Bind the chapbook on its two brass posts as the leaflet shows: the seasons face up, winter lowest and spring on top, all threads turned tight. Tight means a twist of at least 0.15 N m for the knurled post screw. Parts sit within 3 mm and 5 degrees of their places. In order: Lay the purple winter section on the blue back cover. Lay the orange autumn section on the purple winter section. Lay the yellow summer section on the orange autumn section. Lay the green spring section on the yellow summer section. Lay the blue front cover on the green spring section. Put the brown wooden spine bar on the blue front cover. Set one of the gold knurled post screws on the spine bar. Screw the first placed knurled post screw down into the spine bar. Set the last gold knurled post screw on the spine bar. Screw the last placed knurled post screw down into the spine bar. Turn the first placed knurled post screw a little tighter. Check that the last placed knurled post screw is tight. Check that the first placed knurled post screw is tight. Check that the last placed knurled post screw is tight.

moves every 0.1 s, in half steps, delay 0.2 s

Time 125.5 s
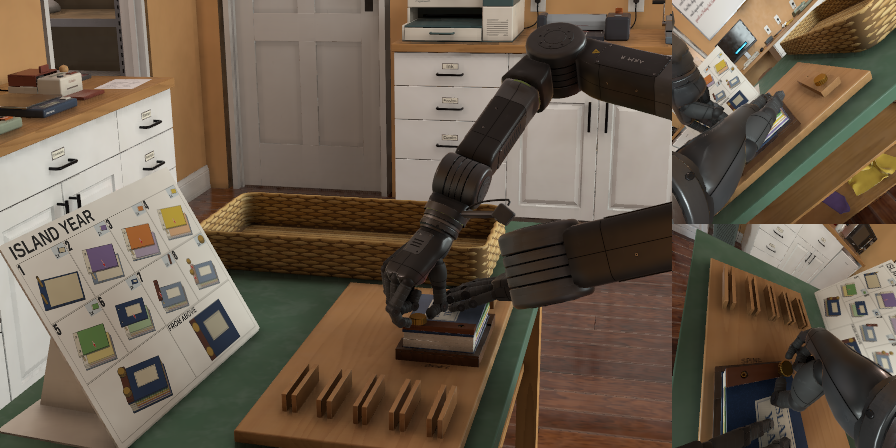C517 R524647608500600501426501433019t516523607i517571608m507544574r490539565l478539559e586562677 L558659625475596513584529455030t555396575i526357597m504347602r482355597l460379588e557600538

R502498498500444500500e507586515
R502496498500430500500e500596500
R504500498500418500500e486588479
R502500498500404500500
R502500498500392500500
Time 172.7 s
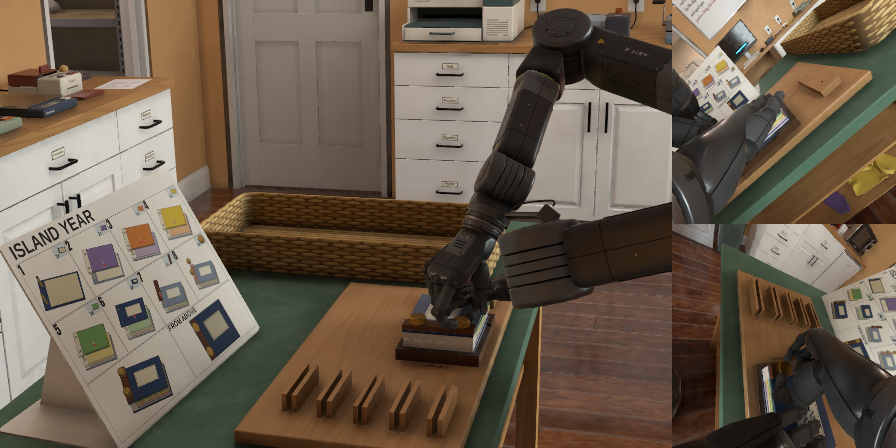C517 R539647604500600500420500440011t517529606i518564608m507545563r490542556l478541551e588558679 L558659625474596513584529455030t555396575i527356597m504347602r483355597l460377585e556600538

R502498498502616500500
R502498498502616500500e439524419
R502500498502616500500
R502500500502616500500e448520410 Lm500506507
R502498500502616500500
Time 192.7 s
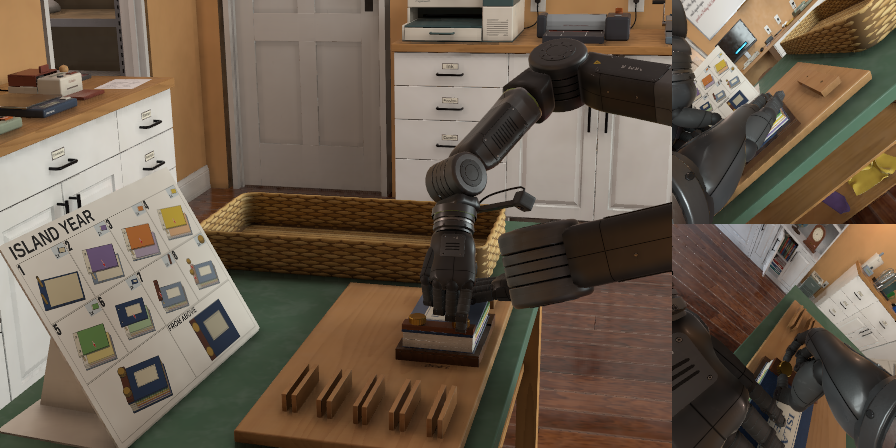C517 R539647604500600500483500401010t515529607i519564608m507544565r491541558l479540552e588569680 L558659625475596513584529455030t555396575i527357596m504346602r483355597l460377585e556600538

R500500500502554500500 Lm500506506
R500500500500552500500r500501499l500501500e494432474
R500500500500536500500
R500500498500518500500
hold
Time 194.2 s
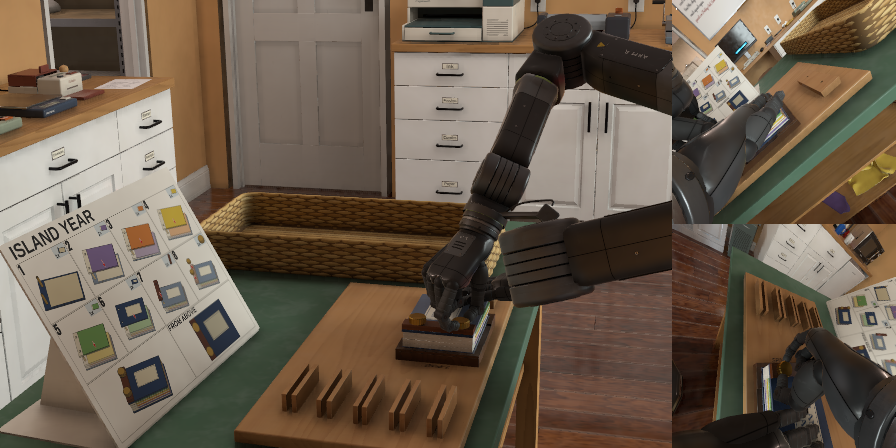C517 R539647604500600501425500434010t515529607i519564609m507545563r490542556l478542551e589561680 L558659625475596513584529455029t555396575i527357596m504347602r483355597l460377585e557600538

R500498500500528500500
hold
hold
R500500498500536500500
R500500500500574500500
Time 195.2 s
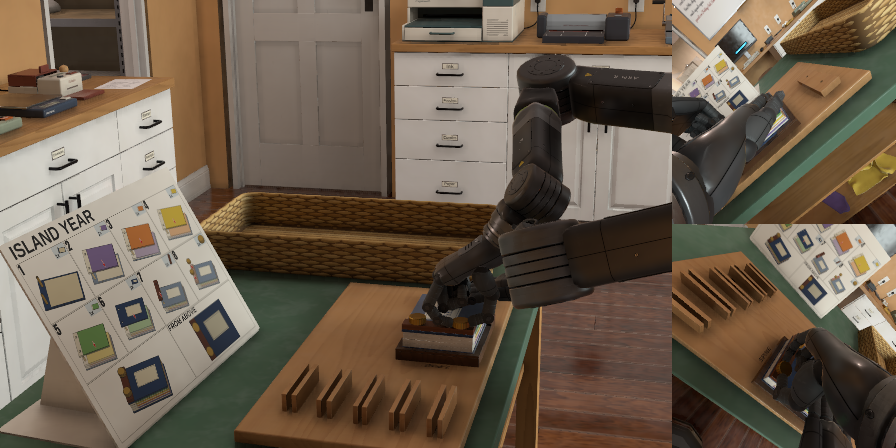C517 R539647604500600500402500519010t516529607i519564609m507545563r490543556l478542551e581574673 L558659625475596513584529455030t555396575i527357596m504346602r483355597l460377585e556600538

hold
hold
R500500498500538498500 Lm500506506
R500500498500574498500e467520445
R500500498500594500500
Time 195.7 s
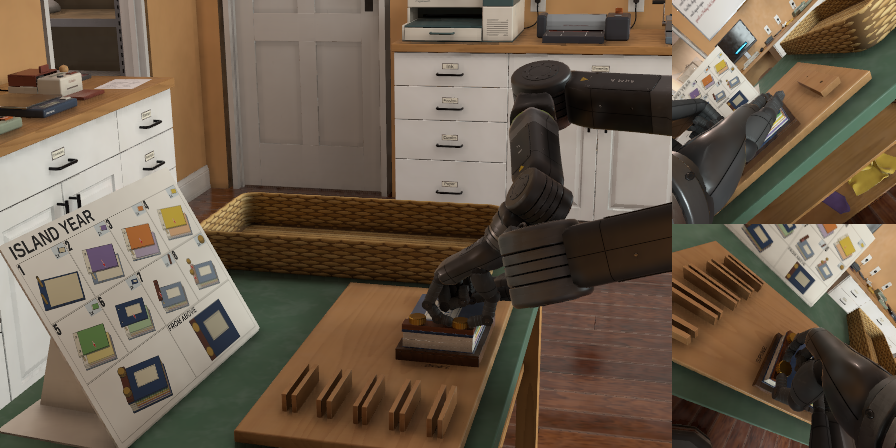C517 R539647604500600500405500531010t517529607i519564609m507545563r490543556l478542551e578576669 L558659625474596513584529455029t555396575i527357596m504347602r483355597l460377585e556600538

R502500498500590500500e466514433
R502500498500562500500
Lm500506507
hold
hold
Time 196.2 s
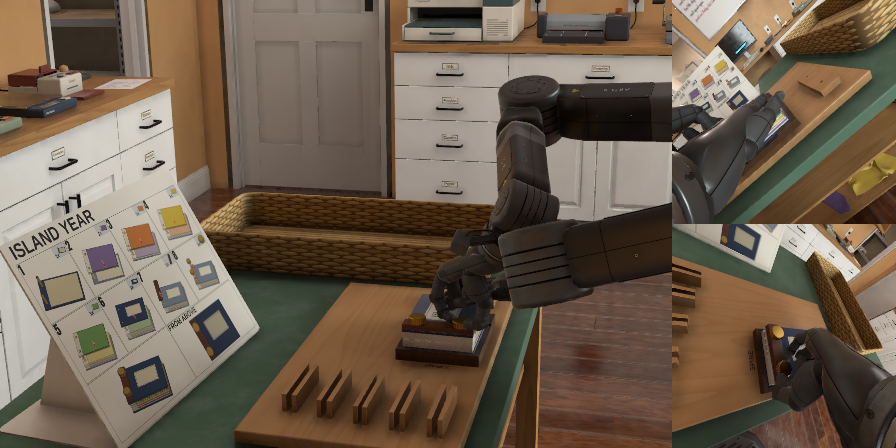C517 R539647604500600500442500581010t517529607i519564609m507545563r490543556l478542551e571579657 L558659625475596513584529455029t555396575i527357596m505347602r483355597l460377585e556600538

R500500498500490500500t503513494i501487493
R500500498500474500500t499500500i500499500
R498500498500440500500t499499500i500501500
R498500498500410500500t499498500i501502500e534470565
R500498500500392500500t499497500i500502500
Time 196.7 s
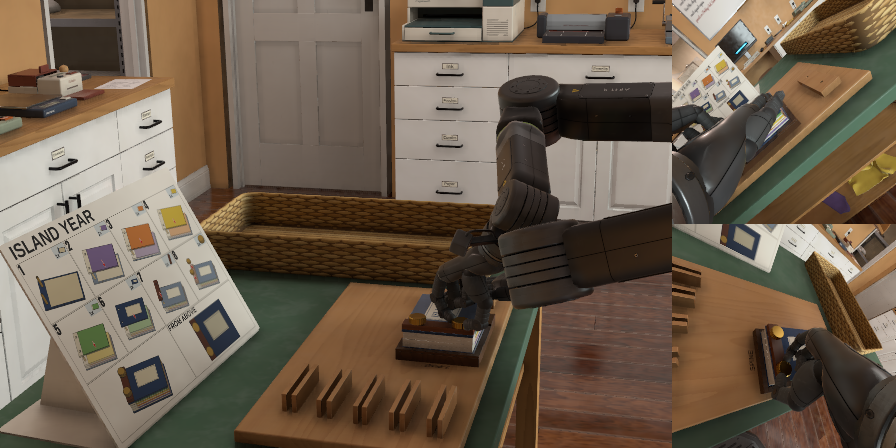C517 R539647604500600500436500577011t518529607i518564609m507545563r490543556l478542551e572579658 L558659625474596513584529455029t555396575i527357596m505347602r483355597l460377585e556600538

R502498502500386500500t499497500i500503500e557466588 Lm499506506
R502498500500384500500t499494500i499506500m500499504r500499504l501498502
R502498498500386500500t499494499i499506499m500499506r500499503l500499503e556468566
R502498496498394500500t500498499i498506499m500500506r500498507l501498506
R502498496498402500500t500501499m500500506r500499504l500499504e528452524
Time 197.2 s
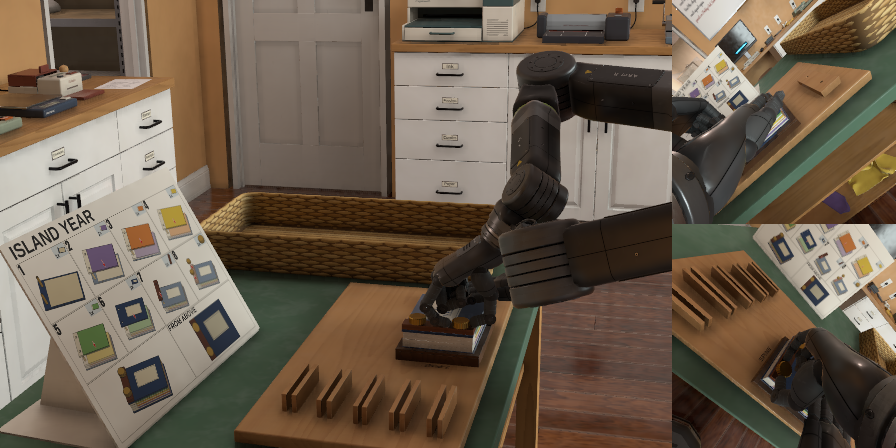C517 R539647604501600501400501500017t517524607i519567608m507545564r490543556l478542551e583572676 L558659625474596513584529455029t555396575i527357596m504347602r483355597l460377585e556600538

R502496496498416500500t500503500i499500500m499500505e510438501
R500494496498438502500i500498500m499499504r500500502l500500502e496436480
R500494498498454500500t500501500
R500496500498462500500m500500501r500500502e492456477
R500500500500464500500r500500502l500500501e498498496
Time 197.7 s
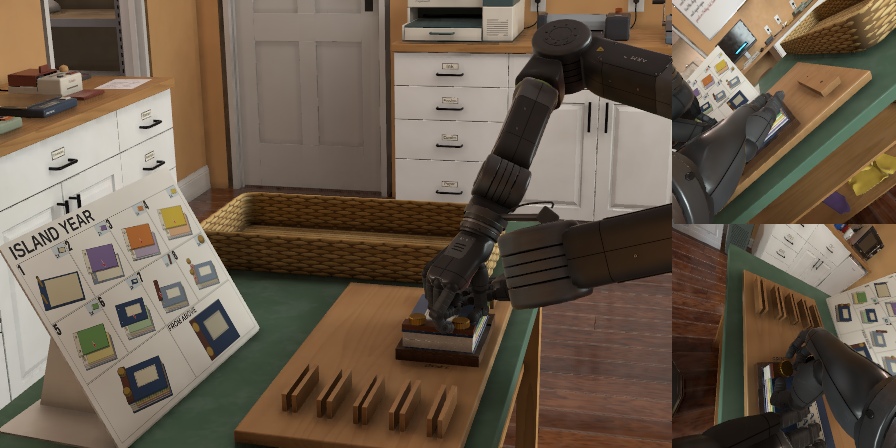C517 R539648604501600501428501430020t517523606i517572607m506544573r490541563l478540557e588560679 L558659625474596513584529455030t555396575i527357596m504347602r483355597l460377585e556600538

R500498498500462502500
R500496498500452500500e513586537
R502498498500440500500l501499501e513610535
R504498498500430500500e503612516
R504498498500418500500
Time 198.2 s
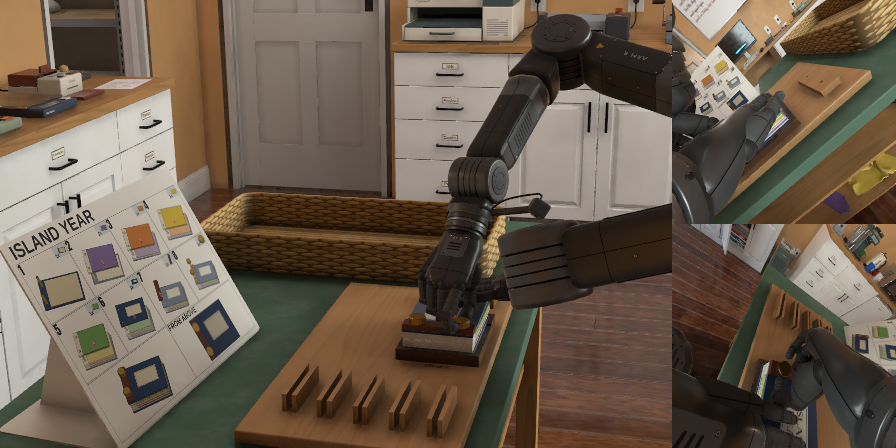C517 R538647603500600501456501410019t517524606i517571607m506544574r490541565l478540559e588562680 L558659625474596513584529455029t555396575i527357596m504347602r483355597l460377585e556600538

R502498498500404500500
R502498496498408500500 Lm501506507
R502498496498428500500
R502498498500458500500
Lm500506506
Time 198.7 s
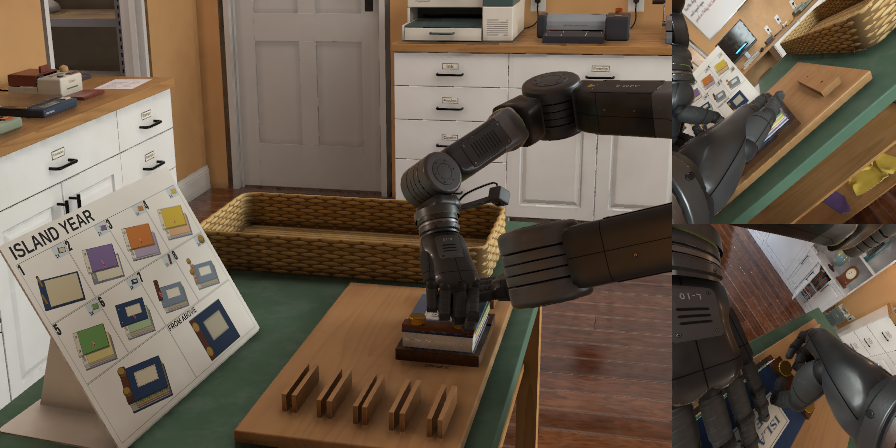C517 R539647603500600499532499405019t517523606i517571607m506544574r490541566l479539560e582582675 L558659625475596513584529455030t555396575i527357596m505346602r483355597l460377585e556600538

R502498498502494500500 Lm499505505
hold
Lm499505506
hold
R502498500
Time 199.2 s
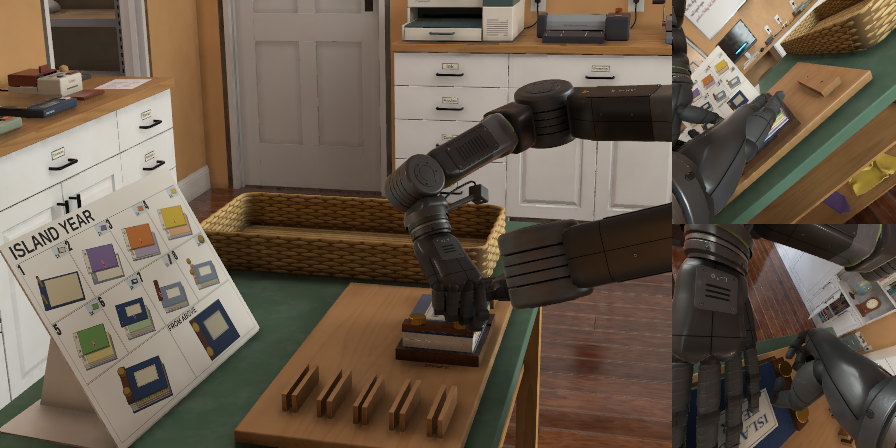C517 R539647603500600500544500410019t517523606i517571607m506544574r490541566l479539560e581583673 L558659625474596513584529455030t555396575i527357596m504347602r483355597l460377585e556600538

Rt500503500i500498500 Lm500506506
Rt500505500i500496500
Ri500496501
Ri500496501
Rt500499500i500495500
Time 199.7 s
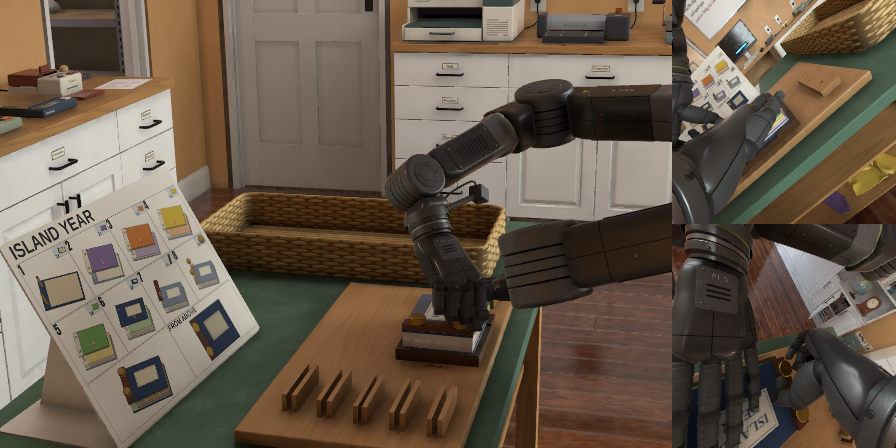C517 R539647604500600500544500410016t517526606i517569607m506544574r490541566l479539560e581583673 L558659625474596513584529455030t555396575i527357596m504347602r483355597l460377585e556600538

Rt500496500i501495500
Ri500497500
Rt501508497i502492496m500500499r500500499l500501499
Rt502518493i503485491m500500497r500500497l500500497
Rt503525489i505479486m500500497
R500498500500506500500t502521490i504480487m500500497r500500497l501500497
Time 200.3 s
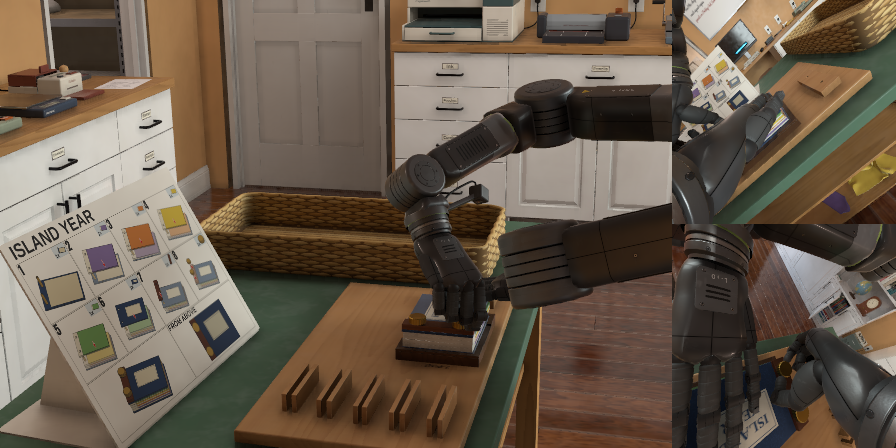C517 R539647603500600500544500410011t517528606i518563608m506544573r490541565l479539559e581583673 L558659625475596513584529455030t555396575i527357596m505347602r483355597l460377585e556600538

R500498500500536500500t502516493i504484490m500500497r500500497l501501497
R500500500500568502500t502514494i503485491m500500497e536484545
R502500500500586500500t501516492i500483489m500500497r500500497l500500498
R502500500500584500500t502518491i496482488m500500497l500500498
R502498498498558500500t506520490i499479486m500500497r499501497l500500498
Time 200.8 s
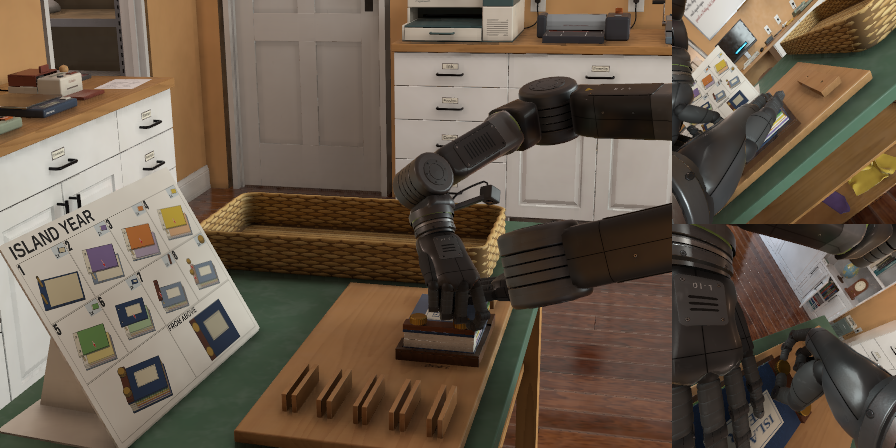C517 R539647604500600500522500403009t517529606i525563608m506544569r491541561l479540555e585581677 L558659625475596513584529455030t555396575i527357596m505347602r483355597l460377585e556600538

Rt508520489m500500497l500501498
Ri500478485
Rt511520488m500501498r500501498l500501499
hold
R498500498500498500500t505511495i501487493r500501500
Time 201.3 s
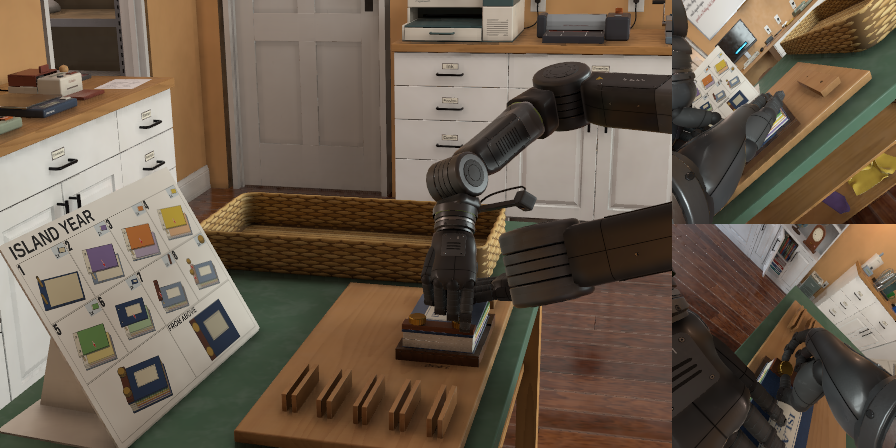C517 R539647604500600500483500401009t512530606i520564609m506544564r490541557l479541552e590578683 L558659625475596513584529455030t555396575i527357596m504347602r483355597l460377585e556600538

R498500498500494500500t499500500i501500500m500499501r500499501
R498500498502484500500t498499500i501501500e491502491
R500500496502472500500t498498500i501502500
R500500496500464500500t498497500i501502500
R500500498500462500500t498497500i500503500
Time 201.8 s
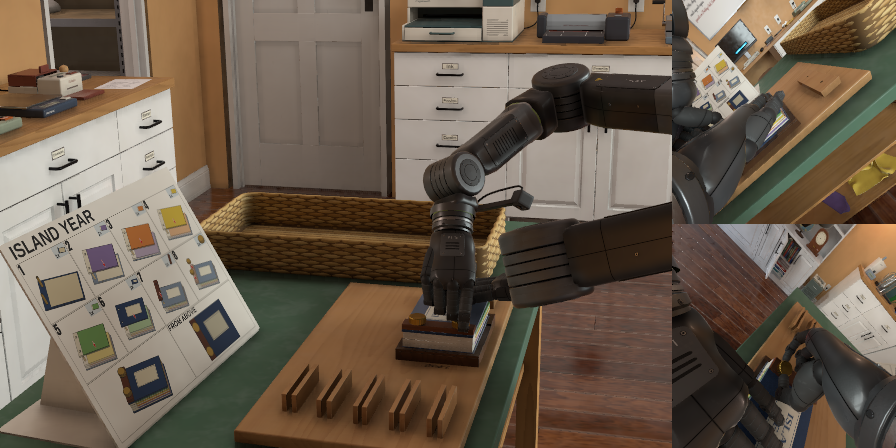C517 R539647604500600500488500401010t513529607i520565609m506544564r490541557l478541551e589578682 L558659625475596513584529455030t555396575i527357596m504347602r483355597l460377585e556600538

R502494498500464500500t500493500i498506499m500500504r500500503l500500502
R502486498500466500500t503495500m500500506r500500504l500499503
R494478498500474500500t504497500i497503499m500500506r500499503l501497504
R480472504500484500500t504500500m500500506r500501504l501499505e482486481
R459472509r500500504 Lm499506506
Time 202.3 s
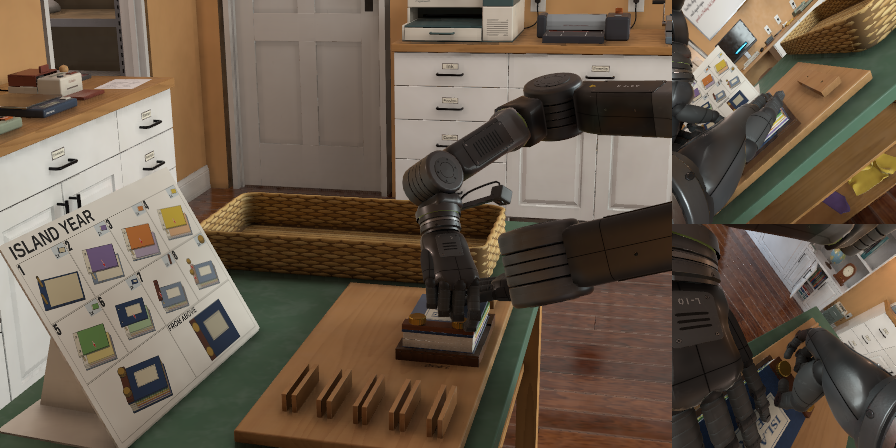C517 R539646604500600500521500402021t513522607i519572608m506543569r490541560l478540554e585581677 L558659625474596513584529455030t555396575i527357596m505347602r483355597l460377585e556600538

R437484515m500500503l500500503
R433498518r500500502l500500502
R447512514502500500500r500500502
R470520506
R488524501r500499501
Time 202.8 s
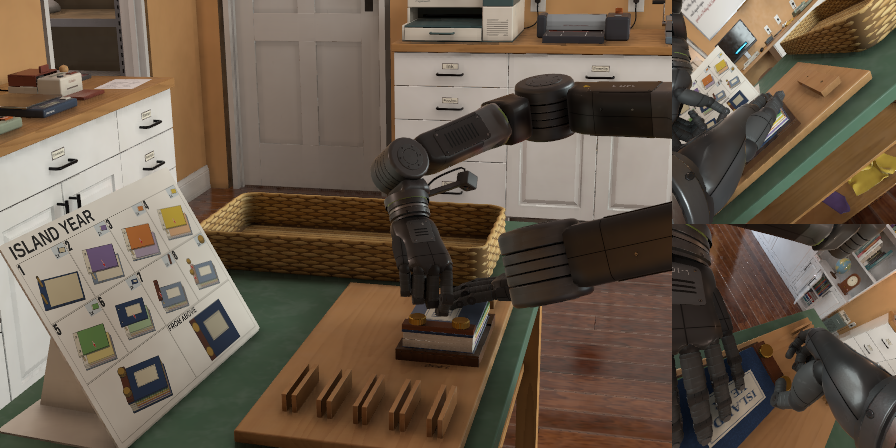C517 R526642607500600499525499403021t516522607i517572608m506543574r490541565l479539559e579581670 L558659625475596513584529455029t555396575i527357596m504347602r483355597l460377585e556600538

R500518500
R502510498
R502504498
hold
Lm500506507
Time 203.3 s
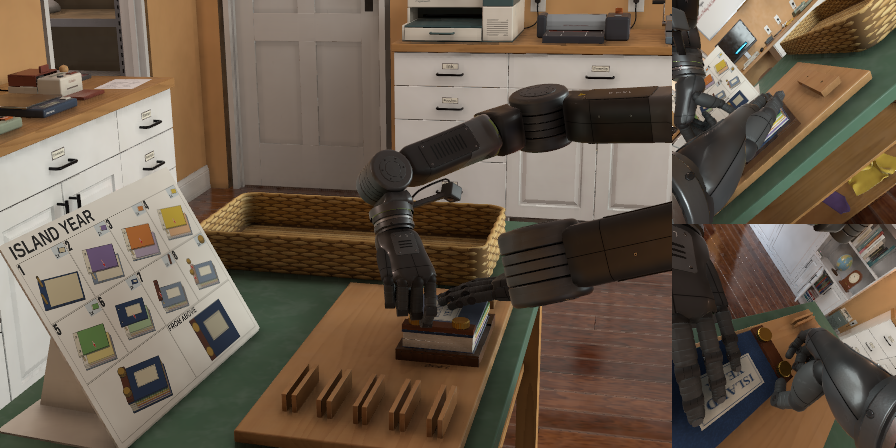C517 R523647608500600500526500403021t516522607i517572608m506543574r490540566l479539559e578584668 L558659625474596513584529455029t555396575i527357596m504347602r483355597l460377585e556600538

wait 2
Rt501505500i500495500
hold
Ri501495500
Ri501495500 Lm500506506
Rt500501500i500495500
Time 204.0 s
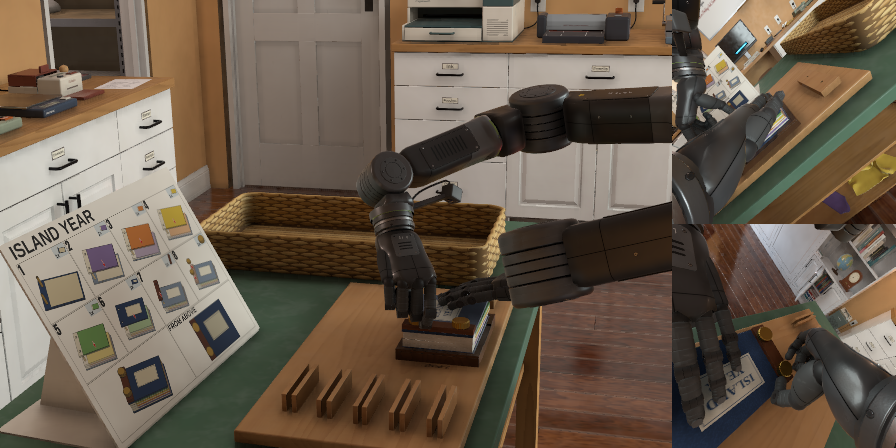C517 R523647608500600500526500403014t517526607i517568608m506543574r490540566l479539559e578584668 L558659625474596513584529455030t555396575i527357596m504347602r483355597l460377585e556600538

Rt500497499i500499499
Rt500504498i501494497m500500499r500500498l500500499
Rt501513494i503487492m500500497r500500497l500500497
Rt502522491i504479488m500500497r500500497
Rt502518492i504482490m500500497r500500497l501501497
R502498498500518500500t502519491i503480488m500500497r500500497l501501498e509490515 Lm499506506
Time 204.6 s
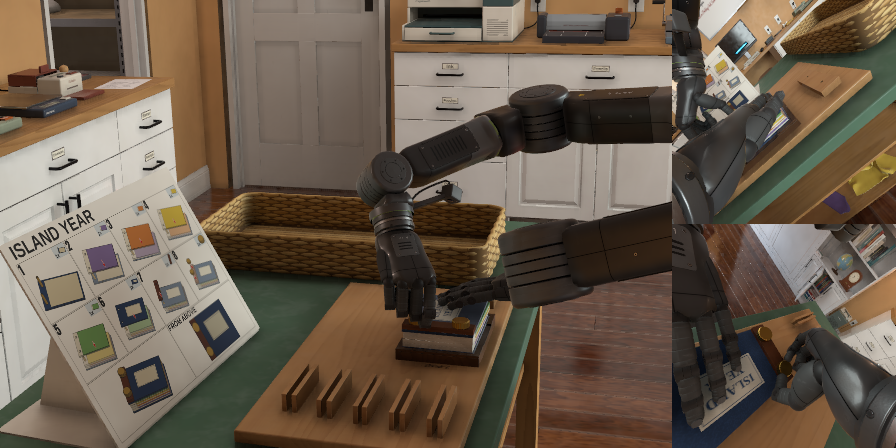C517 R523647608500600500526500403011t517528606i518564607m506543572r490540564l479539557e578584668 L558659625474596513584529455029t555396575i527357596m505347602r483355597l460377585e556600538

R500498500500552500500t502520490m500500497r500500497l501501498
R500498500500578500500t503521489i505479486m500500497r500500497l500500498
R502498500500590500500m500500497r500500497l500500498e539466553
R502498498500574502500i503478486m500500497l500500498
R502498498498538502500 Lm500506507
